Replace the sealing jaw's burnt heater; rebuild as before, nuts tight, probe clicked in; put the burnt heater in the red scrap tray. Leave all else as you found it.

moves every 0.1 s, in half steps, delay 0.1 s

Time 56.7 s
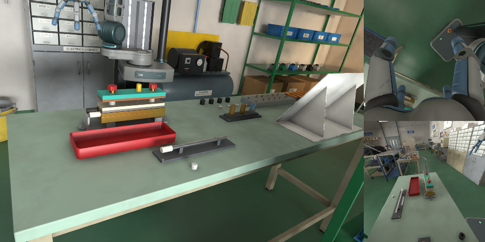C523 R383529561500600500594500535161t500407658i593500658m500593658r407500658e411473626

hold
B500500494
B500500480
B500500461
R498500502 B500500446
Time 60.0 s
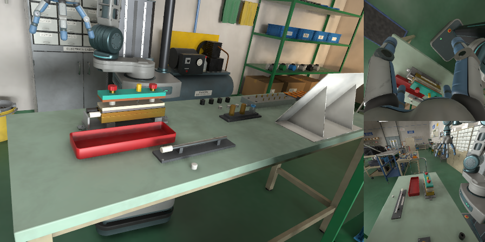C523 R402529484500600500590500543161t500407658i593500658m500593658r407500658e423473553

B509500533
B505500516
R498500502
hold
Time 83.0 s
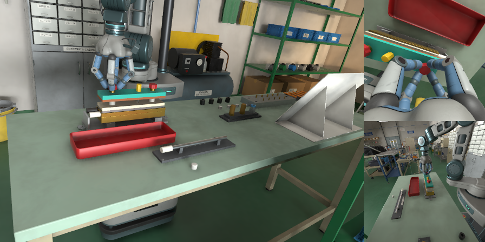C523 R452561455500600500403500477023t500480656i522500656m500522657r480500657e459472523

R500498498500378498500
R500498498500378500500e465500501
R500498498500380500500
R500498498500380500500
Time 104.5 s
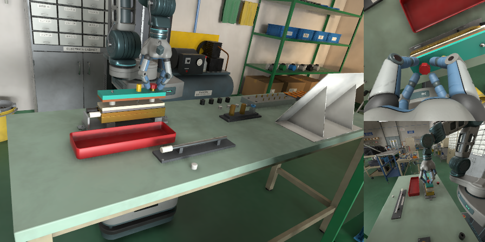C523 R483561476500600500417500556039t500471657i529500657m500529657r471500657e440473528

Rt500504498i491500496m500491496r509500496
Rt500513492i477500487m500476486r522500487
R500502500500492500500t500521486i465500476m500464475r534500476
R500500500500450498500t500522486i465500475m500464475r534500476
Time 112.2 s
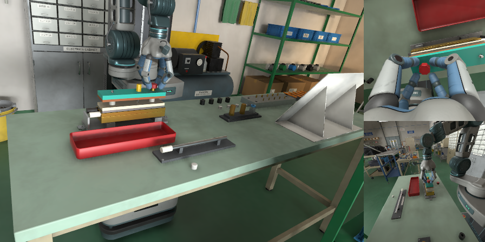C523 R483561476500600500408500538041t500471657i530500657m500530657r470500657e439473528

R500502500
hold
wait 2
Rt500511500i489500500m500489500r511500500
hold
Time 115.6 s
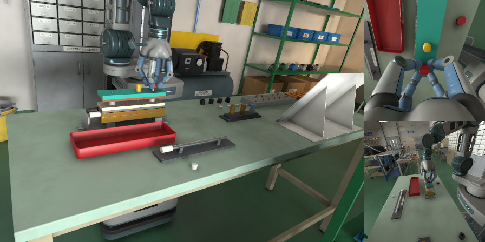C523 R483561475500600500499500600024t500479656i521500657m500522656r479500657e438472526

R502498502500428498500
hold
hold
hold
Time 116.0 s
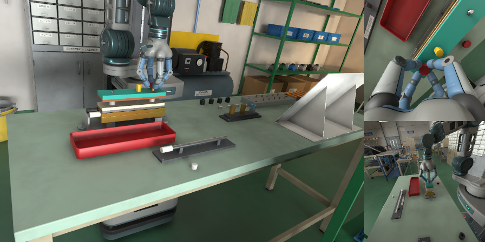C523 R483561476500600500458500591024t500479656i521500657m500522656r479500657e438472526

Rt500506497i489500495m500490495r510500495
R500498500500508500500t500501500i501500500m500501500r501500500
R500498500500548500500t500498500i502500500m500502500r498500500
R500498502500592500500t500496500i504500500m500504500r496500500
R500500502500614500500t500496500i504500500m500503500r496500500
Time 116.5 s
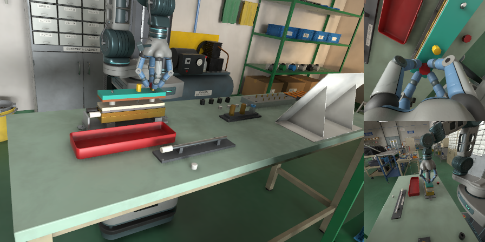C523 R483561475500600500479500598028t500477657i524500657m500524657r477500657e438472526

R500500500500620500500t500497500
R500500500500620500500t500498500r497500500e497500493
R500500500500620500500t500498500i502500500m500501500
R498500502500618500500t500498500m500502500r498500500
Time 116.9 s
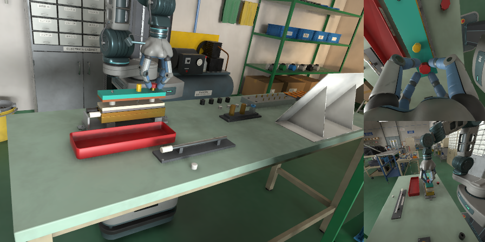C523 R483561476500600500560500580034t500474657i527500657m500527657r473500657e437472527

R502500498500618500500
R502500498502620500500t500499500
R498500502500620500500
R500500502500618500500
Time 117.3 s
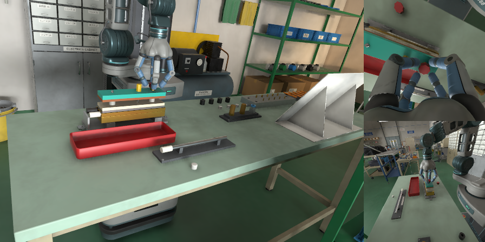C523 R483560476500600500600500507038t500472657i528500657m500529657r472500657e437472526

R500500500500618500500
R500500500500620498500
R500500500500620500500
R500500500500618500500
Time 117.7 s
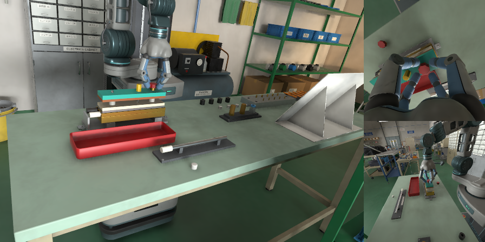C523 R483561476500600500570500429038t500472657i528500657m500529657r472500657e437472527

R500500498500618500500
R500500500500620498500
R500500500500620500500
R500500500500618500500
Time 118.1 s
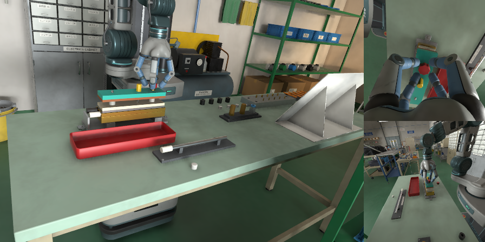C523 R483561476500600500492500400038t500472657i528500657m500529657r472500657e438472527

R500500500500618500500e498500500
R500500502500620500500
R500500500500620500500
R502500498500618500500
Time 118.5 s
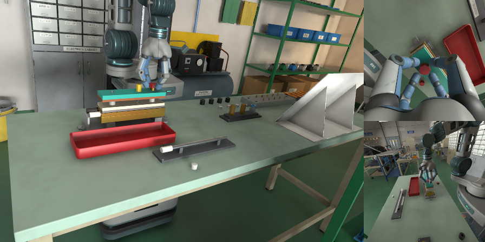C523 R483561476500600500419500441038t500472657i528500657m500529657r472500657e438472527

R500500500500618500500
R498500502500620500500
R500498500500612500500e498502502
R500500500500572500500
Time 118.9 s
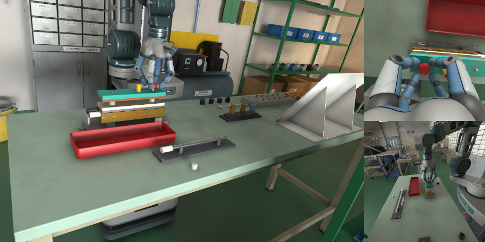C523 R483561476500600500402500522038t500472657i528500657m500529657r472500657e440473528

hold
hold
R502500500
hold
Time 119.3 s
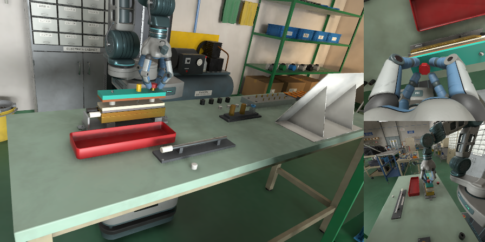C523 R483561476500600500409500542038t500472657i528500657m500529657r472500657e439473528

Rt500510500i490500500m500490500r510500500
Rt500502500i495500499m500496499r505500499
Rt500502500i497500500m500498500r503500500
Rt500499500r502500500
R500500500500474500500t500506498i491500497m500492497r508500497
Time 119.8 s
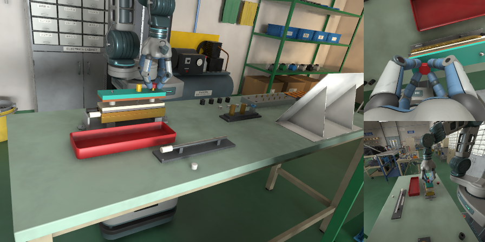C523 R483561476500600500409500542030t500476657i524500657m500524657r477500657e439473528

R500498500500430500500t500512495i483500492m500483493r517500492
R500498500500396500500t500515493i477500488m500477489r522500488
R500498500500382500500t500513494m500479490
R500498500500380500500i479500489m500480490
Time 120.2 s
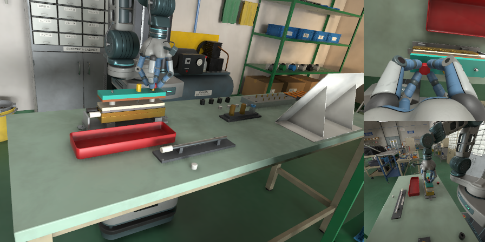C523 R483561476500600500400500501024t500479656i522500656m500522656r479500656e439473528

R500498500500380500500
R500498500500382500500
R500498498500382500500
R500498498500380498500
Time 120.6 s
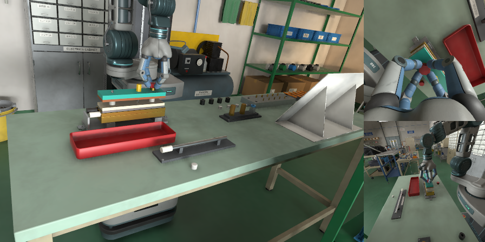C523 R483561476500600500434500425024t500479656i522500656m500522656r479500656e438473527

R502498498500380498500
R502498498500380500500
R502498498500380500500
R502498500500380500500
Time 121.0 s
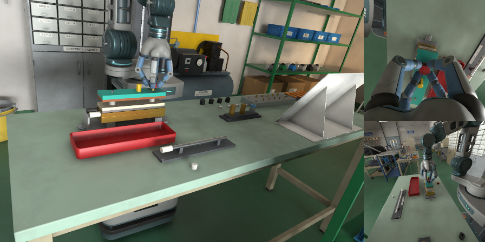C523 R483561476500600500514500401024t500479656i521500656m500522656r479500656e438472527

R502498500500382500500
R502498500500382500500
R502498500500380500500
R502498500500380500500
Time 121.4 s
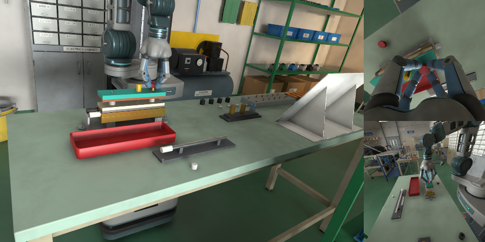C523 R483561476500600500584500446024t500479656i521500656m500522656r479500656e438472527

R502498500500380500500
R502498500500380500500
R502498500500380500500
R502498500500380500500
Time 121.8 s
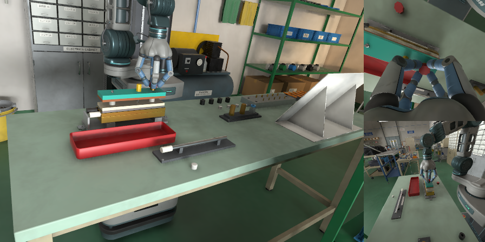C523 R483561476500600500596500528024t500479656i522500656m500522656r479500656e438472527

R502498500500380500500
R502498502500382500500
R502498502498382500500
R500498500498380500500
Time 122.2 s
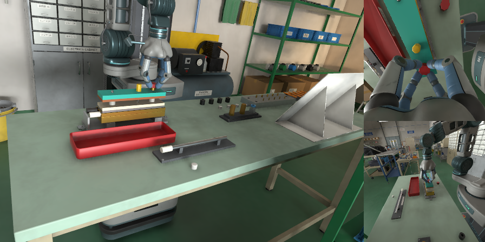C523 R483561476500600500541500591024t500479656i522500656m500522656r479500656e438472526

R500498500500380500500
R500498500500406500500
R500498500500452500500
hold
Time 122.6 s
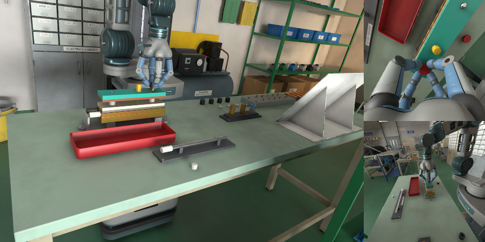C523 R483561476500600500464500593024t500479656i522500656m500522656r479500656e437472526

Rt500509496i482500492m499483492r517500492
Rt500507498i486500494m499486494r514500494
Rt500507497i486500493
hold
Rt500504498i492500497m500493497r507500497
Rt500500499i499500500m500500499r500500499
R500498500500526500500t500498500i502500500m500502500r498500500
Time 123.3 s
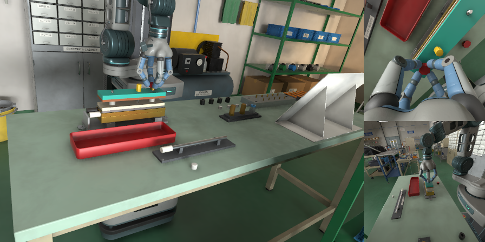C523 R483560476500600500458500591025t500479656i522500657m500522656r479500657e437472526

R500500500500570500500t500496500i504500500m500504500r496500500
R500500500500604500500t500496500i504500500m500504500r496500500
R500500500500618500500
R500500500500620500500t500497500i503500500r497500500e496498497
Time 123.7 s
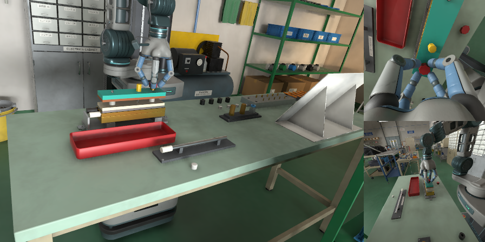C523 R483560476500600500500500600032t500475656i525500657m500526657r475500657e438472527

R500500502500620500500t500498501m500502500r497500500
R500500502500620500500t500498501i502500500m500502501
R502500500500620500500t500498501
R500500498500618500500i501500500
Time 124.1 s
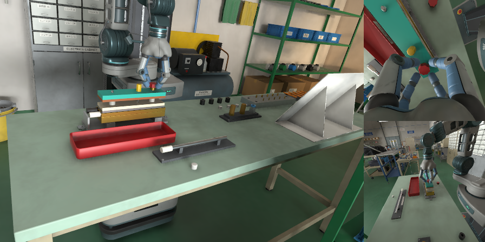C523 R483560476500600500576500565038t500472657i528500657m500528657r472500657e437472527

R498500500500618500500
R500500500500620500500
R502500500500620500500
R500500500500620500500
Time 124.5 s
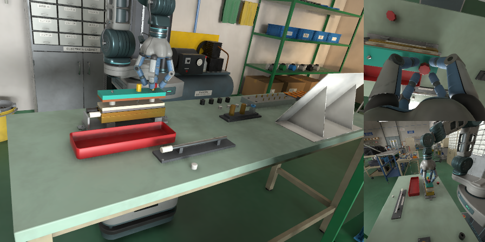C523 R483560476500600500599500485040t500471657i529500657m500530658r471500657e438472527

R500500500500618498500
R500500500500618498500e496500497
R500500500500620500500
R498500500500620500500
